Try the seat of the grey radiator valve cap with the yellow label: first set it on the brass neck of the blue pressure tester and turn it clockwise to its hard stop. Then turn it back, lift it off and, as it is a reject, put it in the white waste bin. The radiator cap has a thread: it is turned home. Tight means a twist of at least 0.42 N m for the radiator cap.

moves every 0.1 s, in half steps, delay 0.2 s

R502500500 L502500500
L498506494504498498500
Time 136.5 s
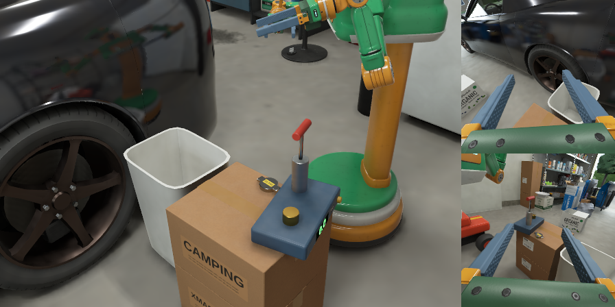C534 R534637628493507400400497507080e589633685 L510593521404529501504508600080e585624517

L492518486510494494500
L488532476516488488500
L483544468520482484500
L483552468522480482500
L485556472522478482500
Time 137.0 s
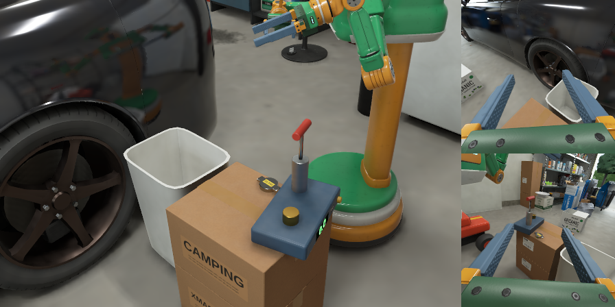C534 R534637628493507400400497507080e589633685 L507600516407537497496497600080e586624516

L490556478522478484500
L492556482522476484500
L494558486522476484500
L496560488522476484500
L498560492522476484500
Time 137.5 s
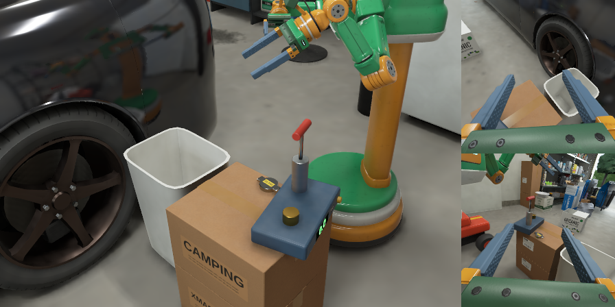C534 R534637628493507400400497507080e589633685 L503614510415552489475481595080e586624517

L498560494522476484500
L500560496520474484500
L502562500520474484500
L502562502520476484500
L504560502520474484500
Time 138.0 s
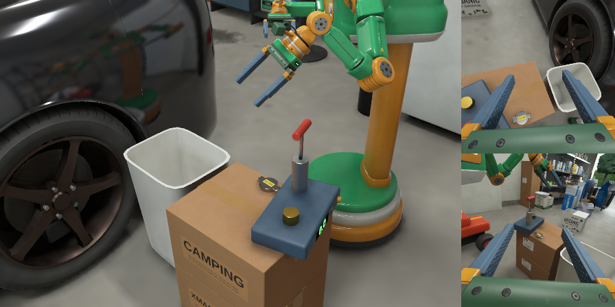C534 R534637628493507400400497507080e589633685 L502632508428567482450468581080e584625518

L506560504520474486500
L506562506520474486500
L506562506520474484500
L506562506518474484500
L506562508518474486500
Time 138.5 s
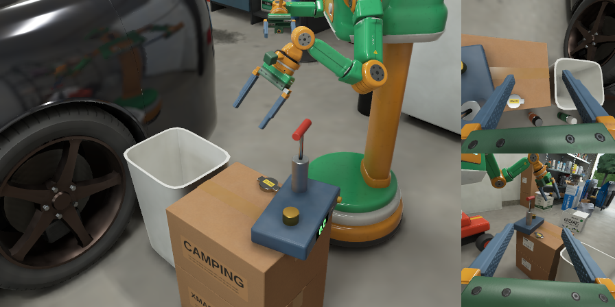C534 R534637628493507400400497507080e589633685 L503650509444580480427464559080e581628520

L506560512520474486500e486504506
L508560512520474486500e488500502
L510560510518474486500e486504506
L510562512518474484500e484502506
L510560514518474484500e482502508
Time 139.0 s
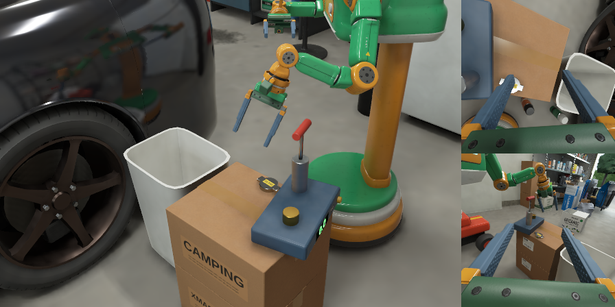C534 R534637628493507400400497507080e589633685 L505669511463592484409469529080e576631524

L512558514518474486500e484504508
L514558516518474486500e484502506
L516556516516472486500
L516556514516472486500
L520556514518474486500
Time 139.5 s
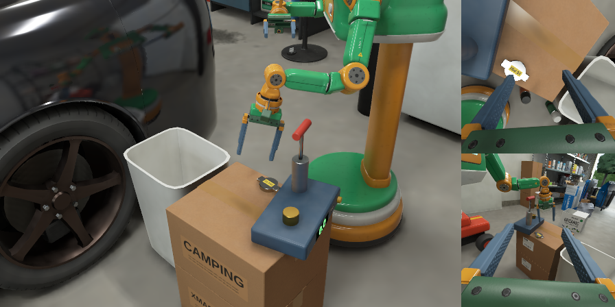C534 R534637628493507400400497507080e589633685 L508686515481598492402481499080e571631526

L524556516516474484500e482502510
L524550514514474486500e484498506
L522540508512478488500
L518530506510484492500
L514520504506490494500
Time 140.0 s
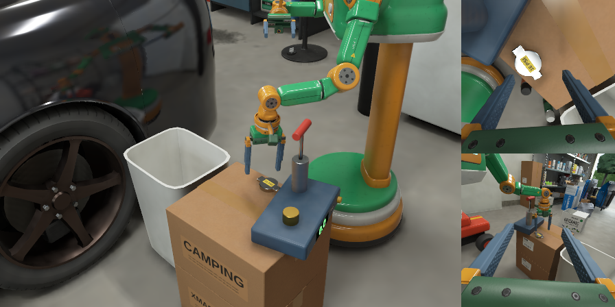C534 R534637628493507400400497507080e589632685 L515701518495600504404496473080e566632530

L510512502502494496500
hold
hold
L502500500
L504510496500500502500
L506520490502500502500
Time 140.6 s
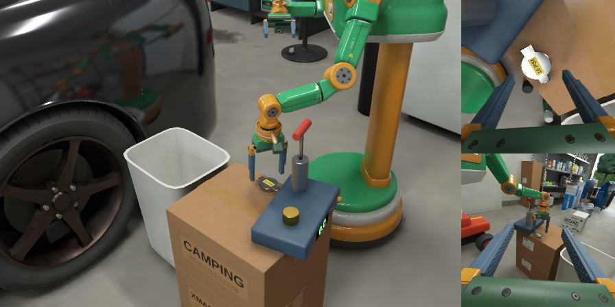C534 R534637628493507400400497507080e589632685 L517704519498600506405500468080e565632530

L506526490
L504526494
L502522498
L502516500
hold
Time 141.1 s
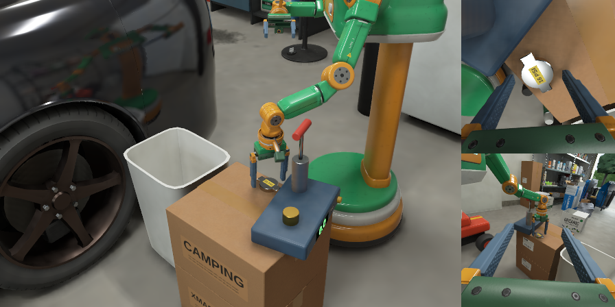C534 R534637628493507400400497507080e589632685 L518709517497600507405500468080e563632531

L502502500
L502500500500500500460
L500500502500500500460
L500498500500500500460
L502498500500500500460
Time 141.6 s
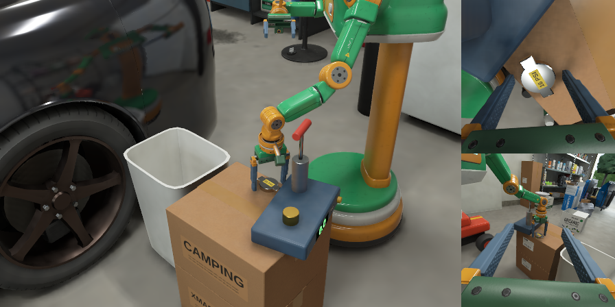C534 R534637628493507400400497507080e589632685 L518712517497600507405500468070e562632532

L502500500500500502490
L500500500500500502490
L500498500500500500490
hold
hold
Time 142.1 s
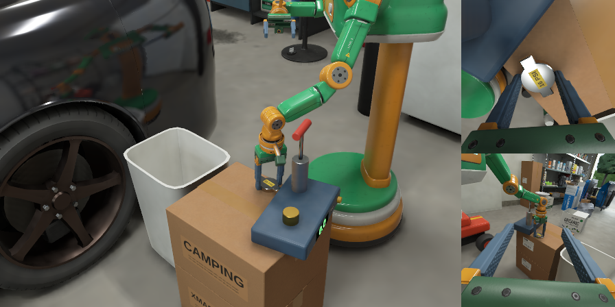C534 R534637628493507400400497507080e589632685 L518712517497600507405499468055e563632532

hold
hold
L500486500500498500500
L496470496500496500500
L482456486500486500500
L470446477502474500500
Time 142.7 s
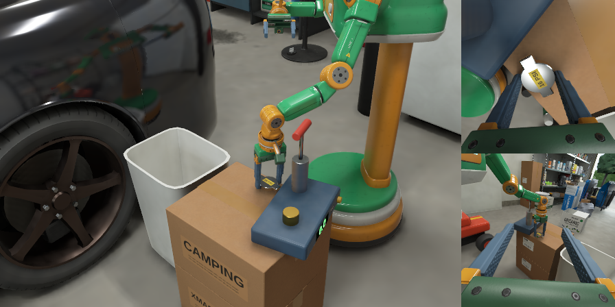C534 R534637628493507400400497507080e589632685 L517709516497600507406500467055e563632531

R500500502 L465442469500468498500
L469444467500466498500
L477446464500464498500
L485448462500464498500
L491450462498466500500
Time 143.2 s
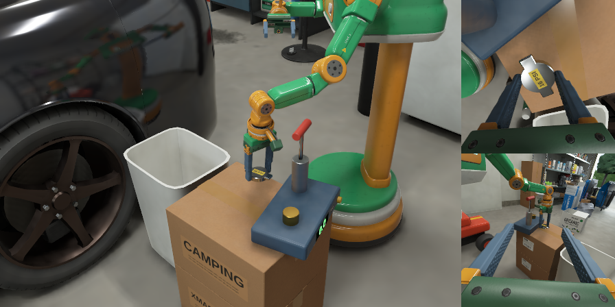C534 R534637628493507400400497507080e589632685 L510695509496600507418501443055e557626528

L493450464498466500500
L499452466500464498500
L503456468500464498500e496470480
L505456468500466498500e500472480
L509456468500466498500e500476484
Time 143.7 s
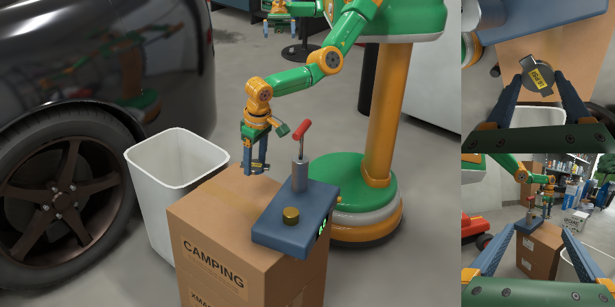C534 R534637628493507400400497507080e589632685 L508680498495600505445501416055e554616523

L509456470500464500500e502478484
L511458472500464500500e504476484
L511458472500466500500e504476486
L513458472498466498500
L515458474498464498500
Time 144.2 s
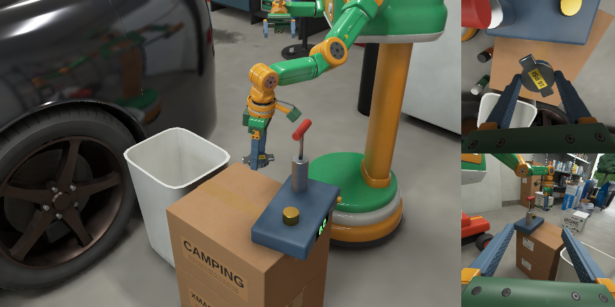C534 R534637628493507400400497507080e589632685 L510669490494600504473502404055e554611519

L515456474500464500500
L515456474500466500500
L518458476498466500500
L520460476498464500500
L520460478498464500500
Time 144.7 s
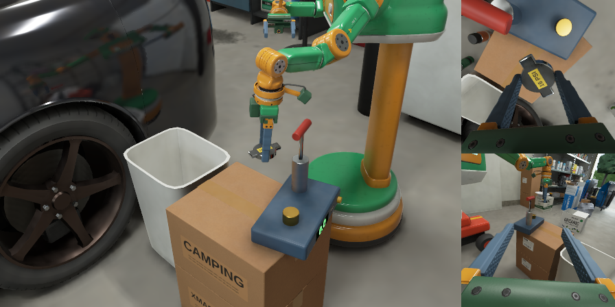C534 R534637628493507400400497507080e589633685 L514656482493600501511501401055e556604515

L520458478498464500500
L520460478498466502500
L518466482498470502500
L516472486500476500500
L512478490500484500500
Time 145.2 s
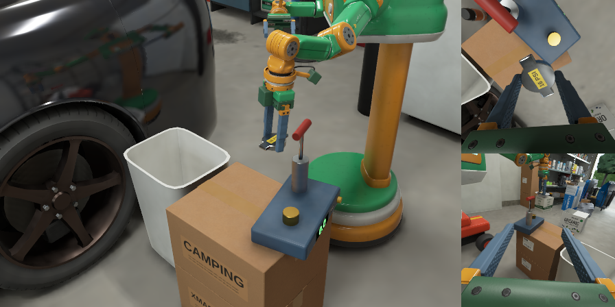C534 R534637628493507400400497506080e589633685 L519647476493600497540501408055e557600513

L508486494498488500500
L506492498
hold
hold
hold
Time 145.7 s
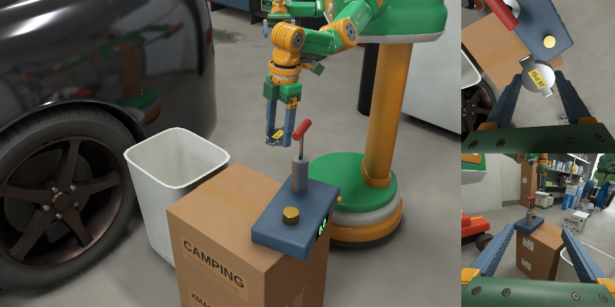C534 R534637628493507400400497507080e589633685 L521643473493600496551500414055e558597512

hold
hold
L502498504
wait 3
R502506502e500506500 L502504502e502502498
R502518502e500518500 L502516502e502514498
R502532500e500532500 L502528502e502530500
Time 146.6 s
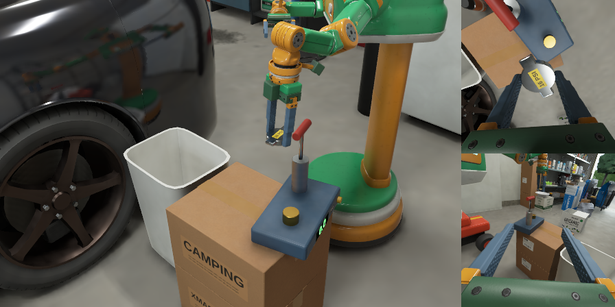C534 R534637628493507400400497507080e589633685 L521643474493600496551500414055e558598512

R502542500e500540498 L502540502e500540500
R500550502e498542496 L502550502e502546500
R500546502e498540498 L502546502e502542500
R502540502e500538500 L502538502e500538500
R502538502e500538500 L502534502e500538500
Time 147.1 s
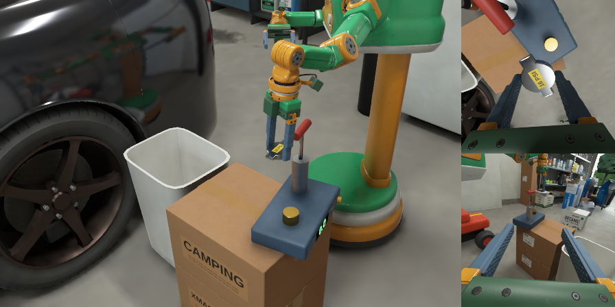C534 R534649628493507400400497507080e589643685 L521655473493600496551500414055e559609512

R502536502e500538502 L502534502e498538500
R502536502e500540502 L502536502e498538500
R500542500e500542500 L502540502e500542500
R500542500e498542500 L502540502e500542500
R502540502e500542500 L502540502e498540500
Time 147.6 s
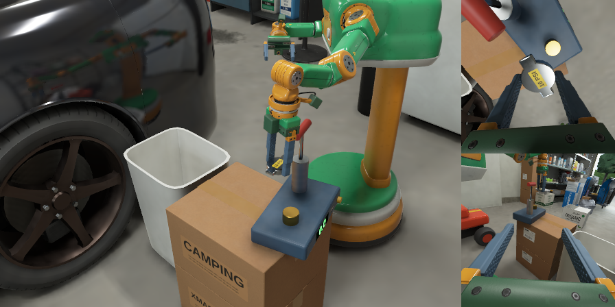C534 R534660628493507400400497507080e589654685 L521666473493600496551500414055e559620512

R502540502e500542500 L502538502e498540500
R502540502e500542500 L502538502e498540500
R502540502e500540500 L502538502e498540500
R500536500e500538502 L502534502e498536500
R500526500e500536504 L502524502e496530500
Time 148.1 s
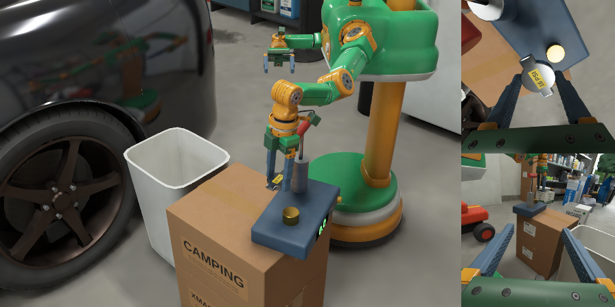C534 R534672628493507400400497507080e589666685 L521677473493600496551500414055e559631512

R502512502e500522502 L502510502
Re500506500
hold
hold
hold
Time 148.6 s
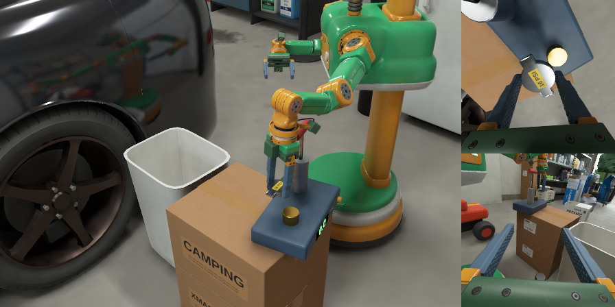C534 R534675628493507400400497506080e589671685 L521680474493600496551500414055e559635512

L512508492
L524518480
L531524473500502500500
L533524471
L524522480
L514520488
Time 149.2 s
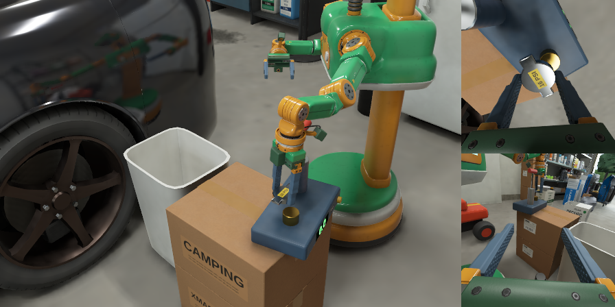C534 R534675628493507400400497507080e589671685 L526685469493600497550501413055e561635510

L508518496
L504516500
L502512502
L500506502
L502502502
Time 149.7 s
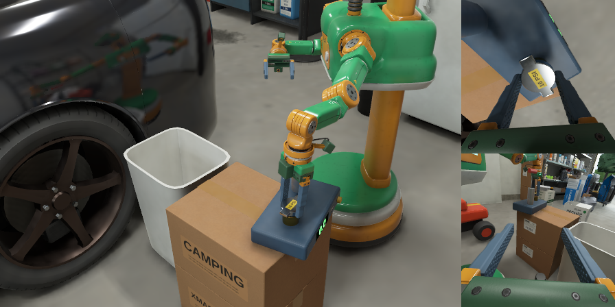C534 R534675628493507400400497507080e589671685 L529690466493600496550500413055e562637510

hold
hold
L502504502
L502506502
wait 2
L500506502500526500506
L500506502498552498500
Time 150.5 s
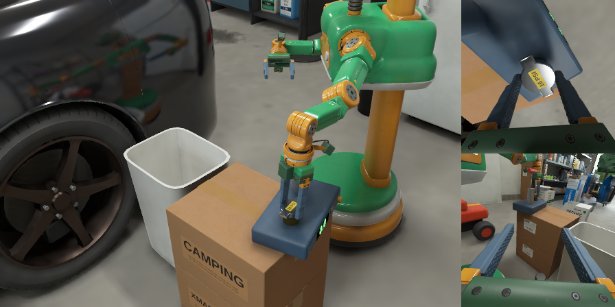C534 R534675628493507400400497507080e589671685 L529691466493600496550500413055e562637510

L500504502494574496500
L500504502492592494500
L500502500492600492506
L500500500492600492500
L500500500492600492500
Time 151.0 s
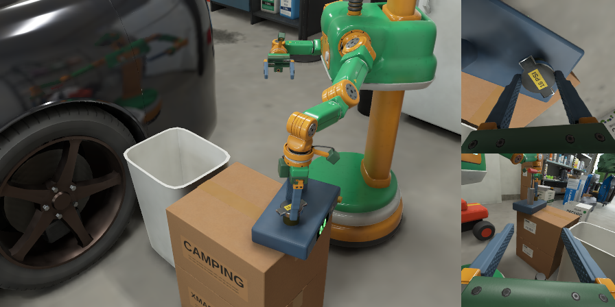C534 R534675628493507400400497507080e589671685 L529691467494600497490496401055e561635511

L498500500492600494500
L498500500494600496500
L498500500494600496500
L498500500494600496500
L500500500496600496500
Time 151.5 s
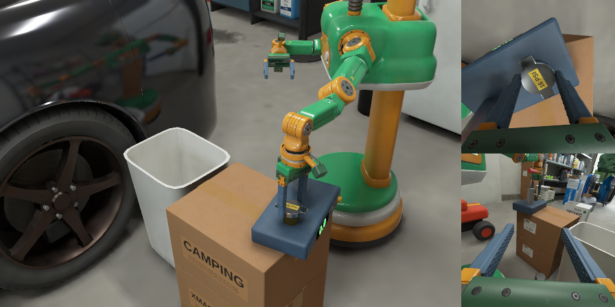C534 R534675628493507400400497507080e589671685 L529691467497600496413495451055e560634511

L500500500496598496500
L500498500496598496500
L500498500496600496500
L500500502496600496500
L500500502496598496500
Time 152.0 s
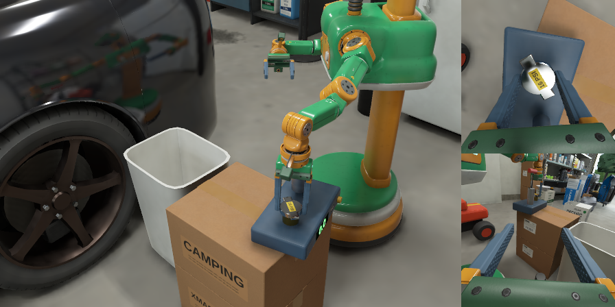C534 R534675628493507400400497507080e589671685 L529692467497600495406499533055e561634511

L500498502496598494500
L500498502494600494500
L500498502494600496500
L502498500496598496500
L502498500496596494500
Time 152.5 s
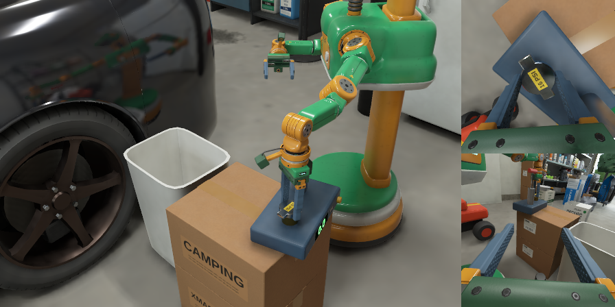C534 R534675628493507400400497507080e589671685 L529692467497600496481504598055e561634510

L502498502494590496500
L502498502494580498500
L502498500496564498500
L500498500496546498500
L500498500498526498500
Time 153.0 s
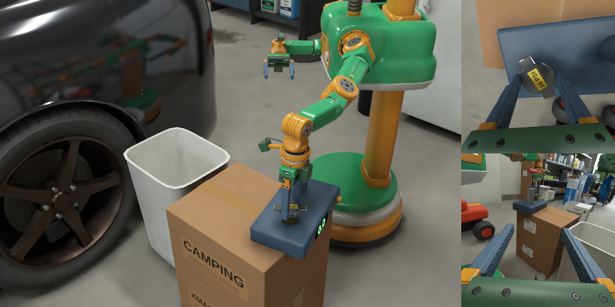C534 R534675628493507400400497506080e589671685 L529692467497600496560505580055e561634510

hold
hold
L500498500498500502500
hold
hold
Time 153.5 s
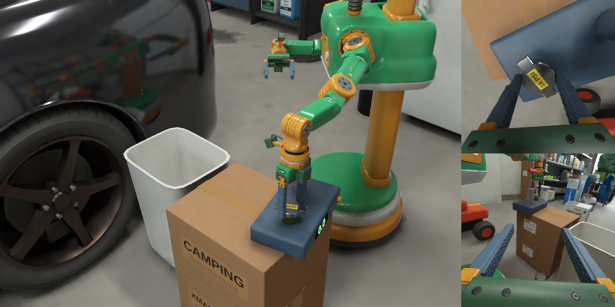C534 R534675628493507400400497506080e589671685 L529692467497600496572505569055e561633511

L500500500498516500490
L500502500496532498500
L500504500496538496500
L502506500496540494500
L502508500496540494500
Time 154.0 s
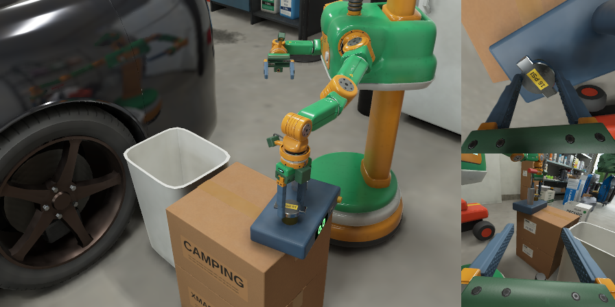C534 R534675628493507400400497507080e589671685 L529692467497600495579505561054e561634510

L502508498496540496500
L502508498498536496500
L500508498498530498500
L500508498500520498500
hold
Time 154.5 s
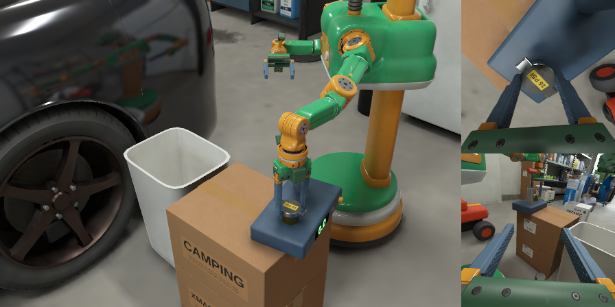C534 R534675628493507400400497507080e589671685 L529692467500600493595502532054e560634511

hold
hold
L500508498498510500500
L500510498498516500500
L500510498500518500500
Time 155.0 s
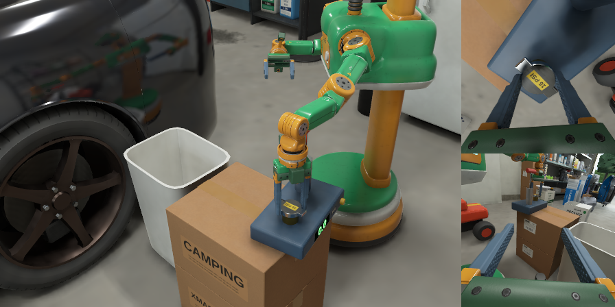C534 R534675628493507400400497507080e589671685 L529692467500600494597501526054e559633511

L500510498500516500500
R500500498 L500510498500512500500
hold
hold
L500510498500510500500
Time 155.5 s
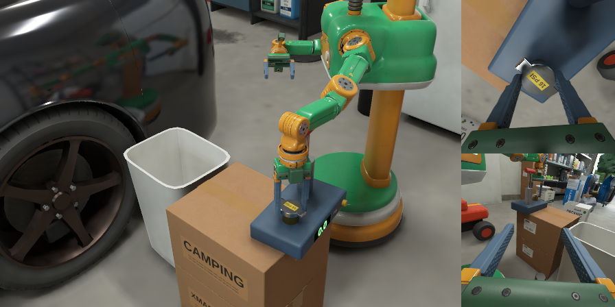C534 R534675628493506400400497507080e589671685 L529692467500600493599501516054e561634511

L500512498500514498500
L500512498500514498500
L498512498500512500500
L498512498500512500500
hold
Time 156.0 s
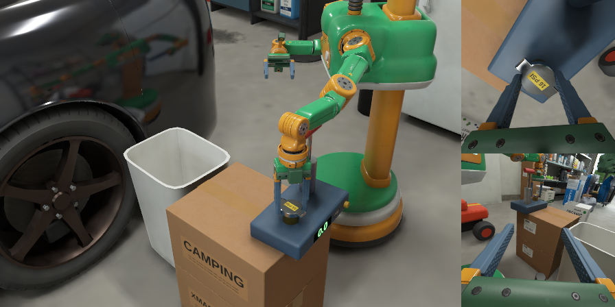C534 R534675628493506400400496507080e589671685 L529692467500600493599501511054e560634511

hold
L500508498
L500506500500502500500
L500502502
L500500502500500500500
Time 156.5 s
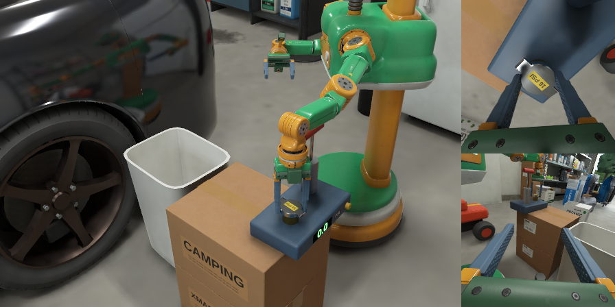C534 R534675628493507400400497507080e589671685 L529692467500600493600501507054e561634510

hold
hold
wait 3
L500508502
L500514502500504502500
L500518502500516500500
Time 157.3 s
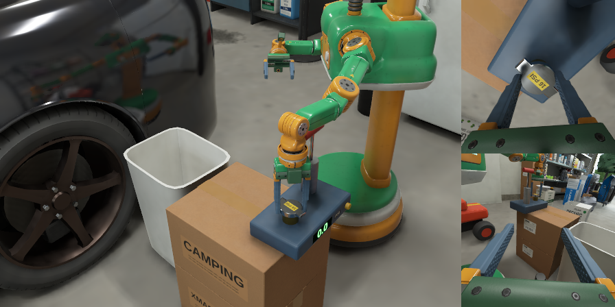C534 R534675628493507400400497507080e589671685 L529692467500600493600501508054e562634510

L500520500500526500500
L500520498500522500500
L500520496
L498520496502506500500
hold
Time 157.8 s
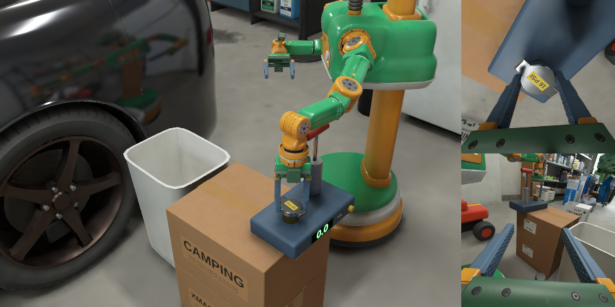C534 R534675628493506400400496507080e589671685 L529692467499600492600501497054e564635509

hold
L500510498500498500500
L500500502500492502500
L500498502500478502500
L500498502502466504500
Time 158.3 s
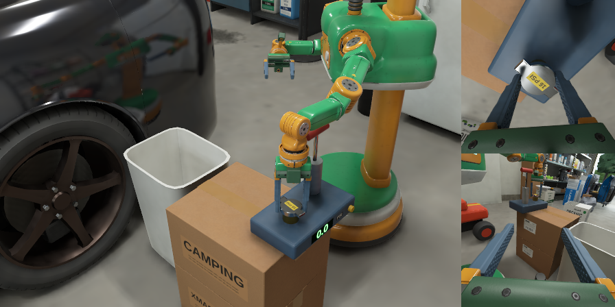C534 R534675628493507400400497507080e589671685 L529693467499600492600501497054e564635509

L500498502502462504500
L500502502502462506500
L498506500502466508500
L498510498504468506500
L496510498504466506500
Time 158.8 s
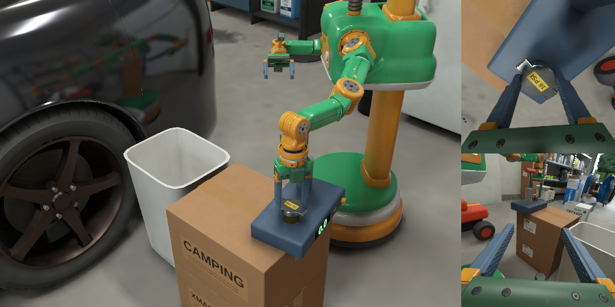C534 R534675628493507400400497507080e589671685 L529693468500600493596502527054e565635509

L496508498504464506500
L498504496504464506500
L498502496502468504500
L498500496500480504500
hold
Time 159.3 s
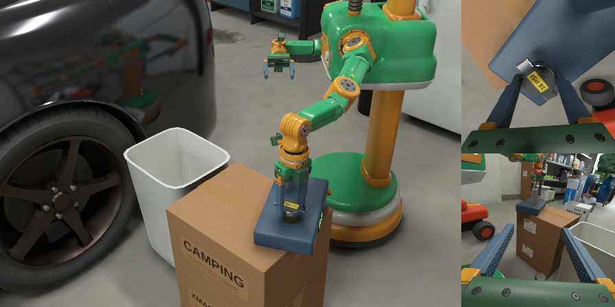C534 R534675628493507400400497507080e589671685 L529693468498600496583504555054e562635510

hold
L500500500500512502500
L500500502500526502500
L500500502498536502500
L500500500498538502500
